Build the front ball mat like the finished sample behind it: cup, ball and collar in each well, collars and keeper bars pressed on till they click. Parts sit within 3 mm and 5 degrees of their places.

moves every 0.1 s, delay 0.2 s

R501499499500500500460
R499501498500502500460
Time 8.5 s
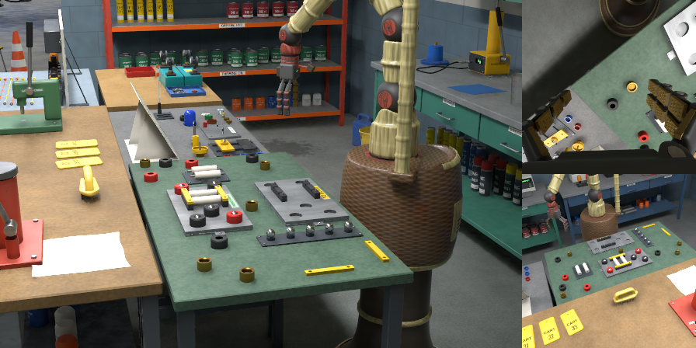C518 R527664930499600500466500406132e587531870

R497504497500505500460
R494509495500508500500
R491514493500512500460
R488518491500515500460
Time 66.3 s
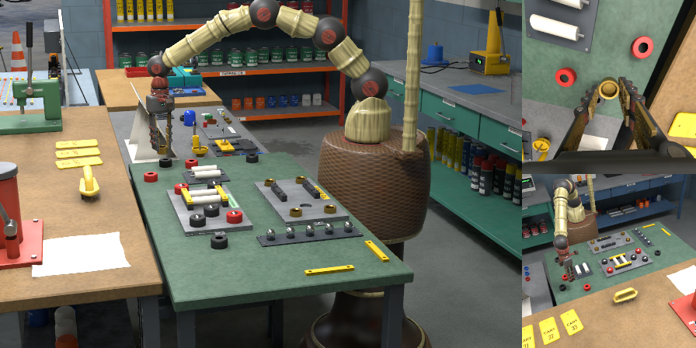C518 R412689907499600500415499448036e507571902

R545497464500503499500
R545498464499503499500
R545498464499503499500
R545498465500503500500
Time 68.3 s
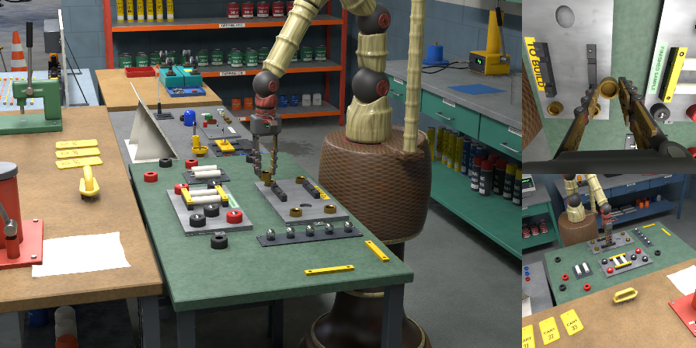C518 R508689830499600500405499468036e561539871

R543500465499503499500
R543504466499503499500
R540508468499503499500
R528517478
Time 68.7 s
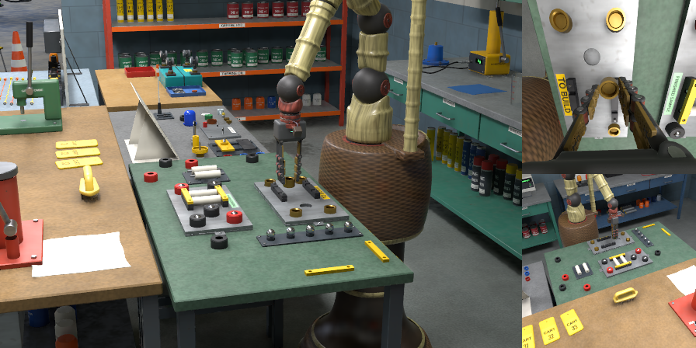C518 R524689817499600501404499472036e569538865

R515522488
R505519496
R501511500499501500500
R500504501
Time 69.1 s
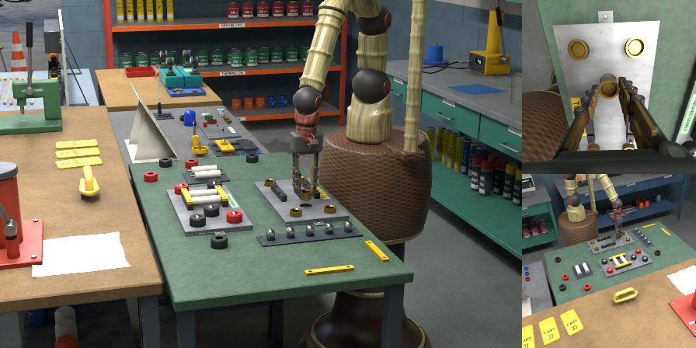C518 R537697807500600501403500474036e571542857

R501501501
hold
hold
hold
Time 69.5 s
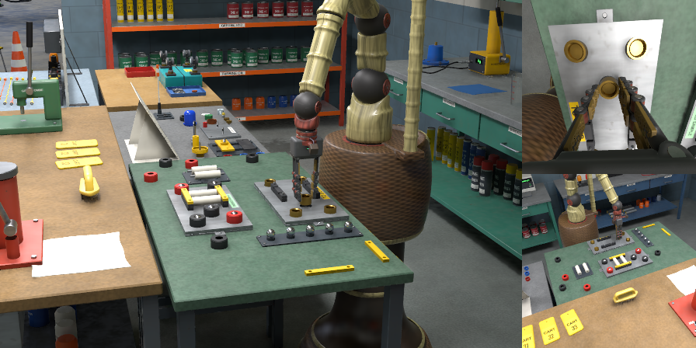C518 R537700807500600500403500475036e569543855

hold
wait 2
R500498503
R499498504
hold
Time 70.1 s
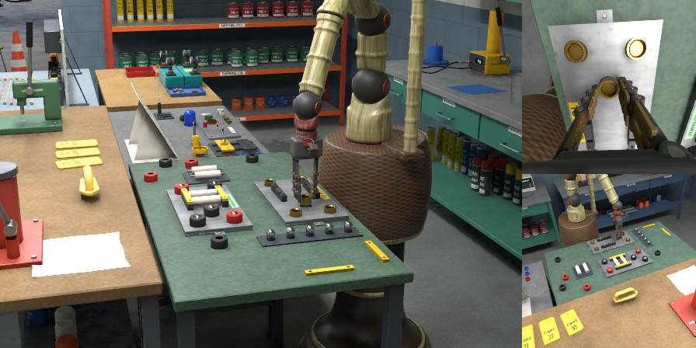C518 R537700807500600500403500475036e569543855

hold
hold
hold
R502500501
R503502502
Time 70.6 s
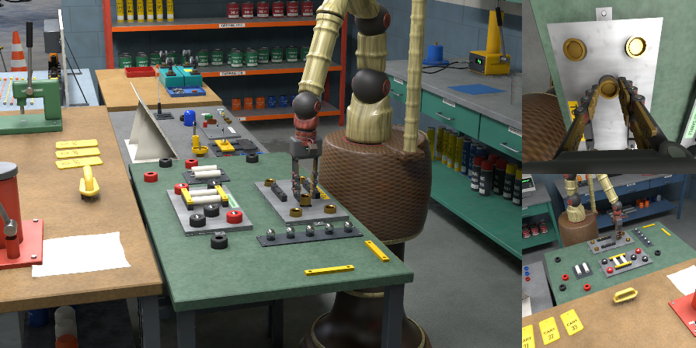C518 R536700807500600500403500475036e569543856

R502503502
R501503501
R501503501
R501504501
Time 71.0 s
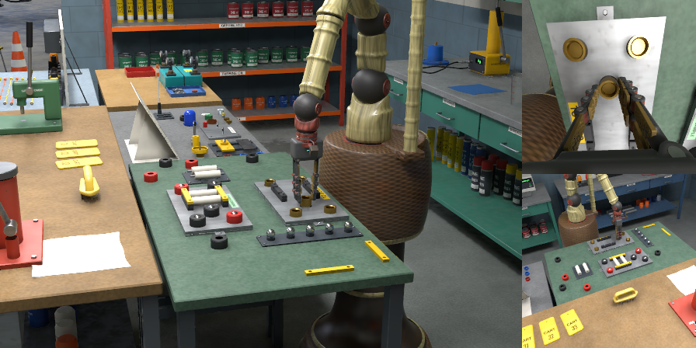C518 R537702807500600500403500475036e569544855

R501504502
R500503502
R500500501
hold
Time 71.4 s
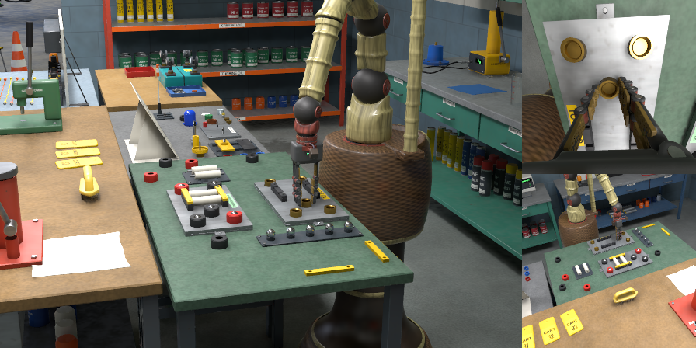C518 R537704807500600500403500475036e568545853

R501499501
hold
R501499501500500500513
hold
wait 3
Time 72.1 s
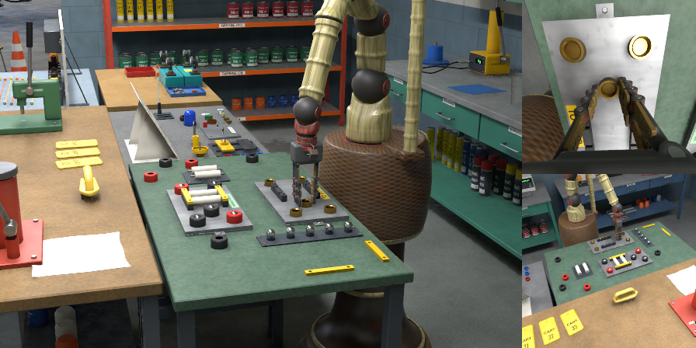C518 R537704807500600500403500475036e568546853

hold
hold
hold
hold
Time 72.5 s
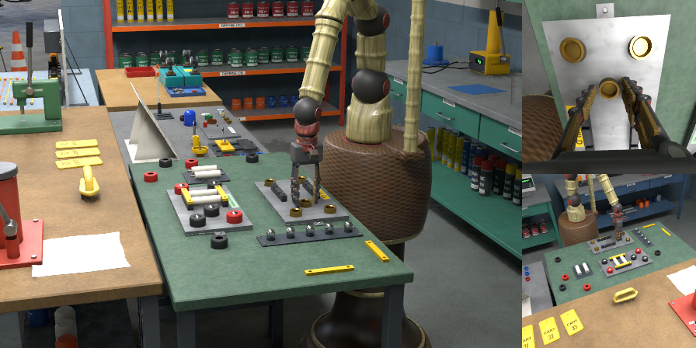C518 R537704807500600500403500475049e568546853

hold
R500491501
R501482500500500500495
R504473494
R509470487
R515475473
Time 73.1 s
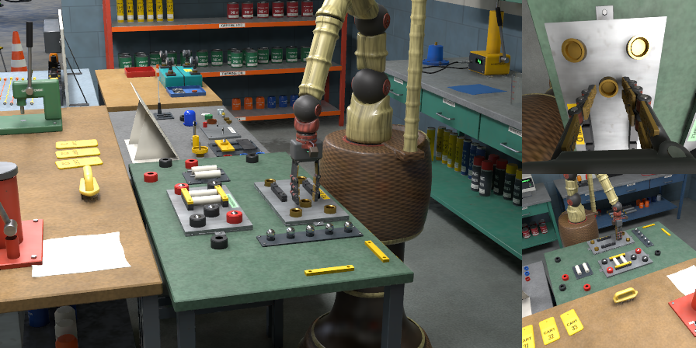C518 R537701807500600500403500475049e569544855

R521485462
R524494457
R525497456
R525498457
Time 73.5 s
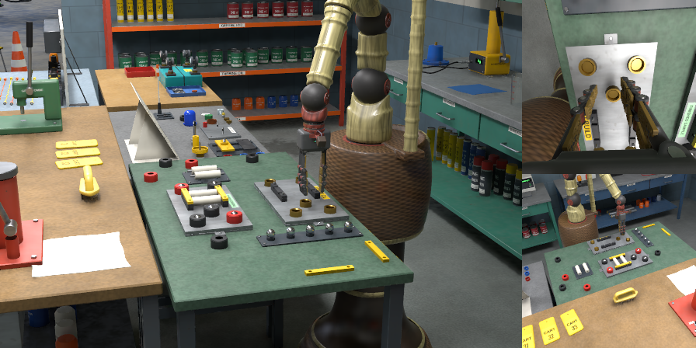C518 R543692797500600501403500475044e574541854

R525498456
R525499456
R524501458
R519505466
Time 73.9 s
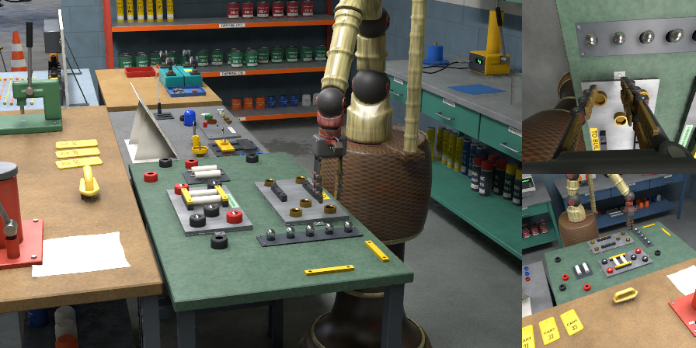C518 R552691780500600501403500475044e578544844

R513509478
R506510490
R502507498
R501503502
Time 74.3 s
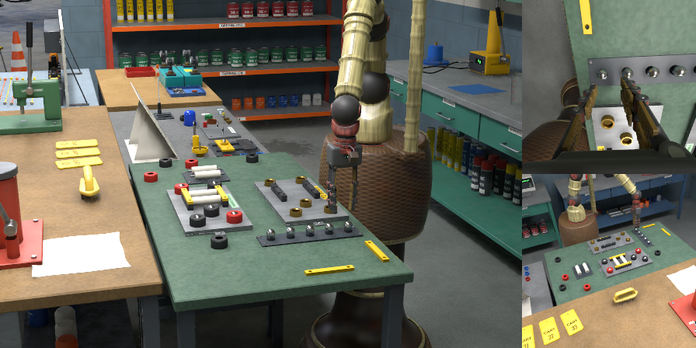C518 R561693763500600501403500475044e580550834

R501500502499500500500
hold
hold
R505500500
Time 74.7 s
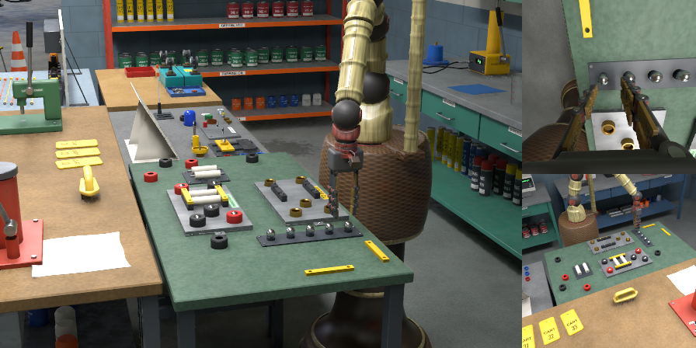C518 R562696762500600500403500475044e580551833

R509501499
R510501498
R507502499
R504505500
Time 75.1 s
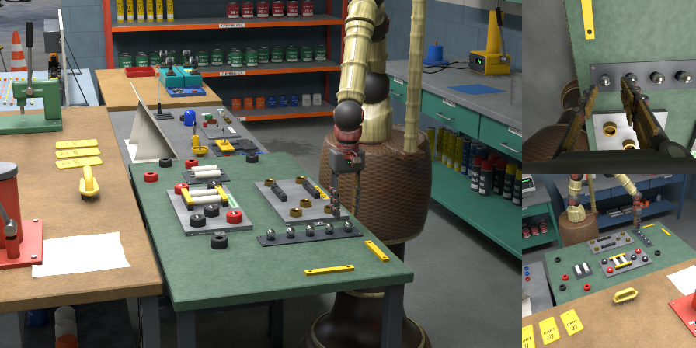C518 R564697761500600500403500475044e581551832

R501509501
R500511501
R500511502500500500487
R501509502
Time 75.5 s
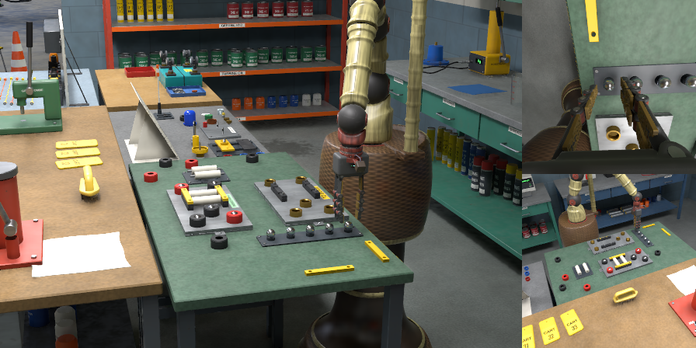C518 R566700760500600500403500475044e581553830

R501506502
hold
hold
R501498501
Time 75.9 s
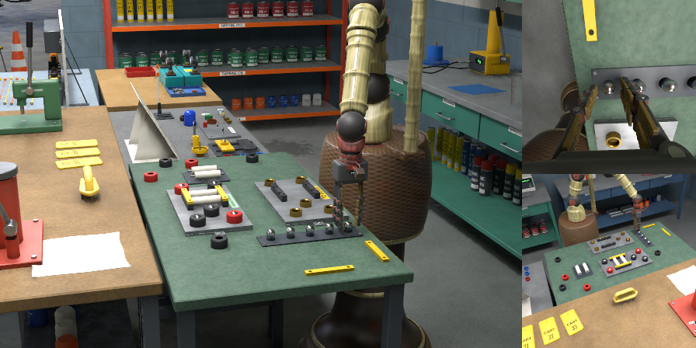C518 R565704760500600501403500475044e581555828

hold
hold
R500498501499500500479
hold
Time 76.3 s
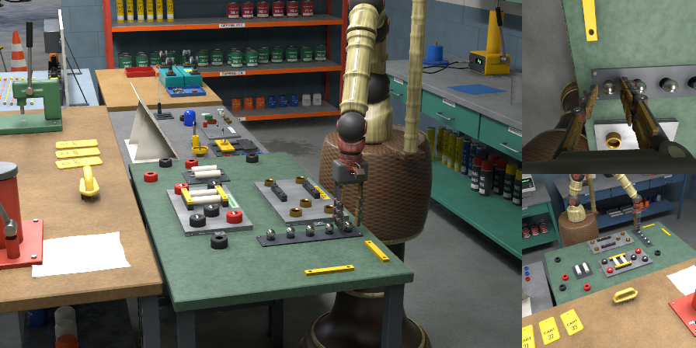C518 R566705760500600500403500475040e581556828

hold
hold
hold
hold
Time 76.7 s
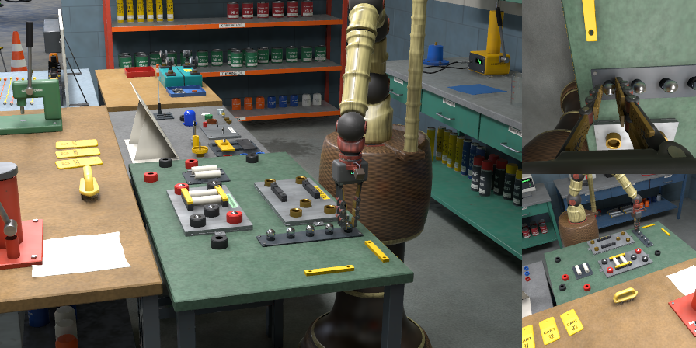C518 R565705760500600500403500475024e581555828

hold
R501493501
R501487502
R499481507
R497479514
R494483523
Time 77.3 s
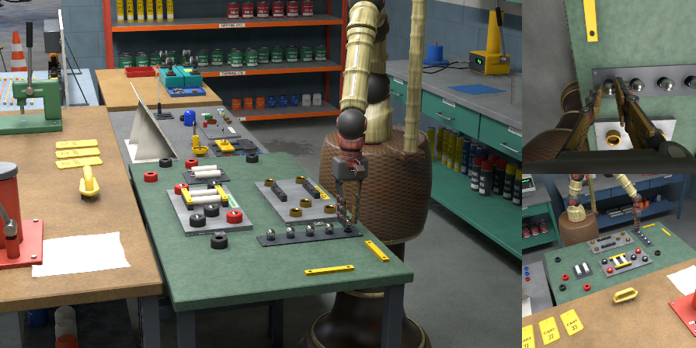C518 R565701761500600499403500475024e581554829

R491490531501500500500
R490495534
R490495534
R490496534
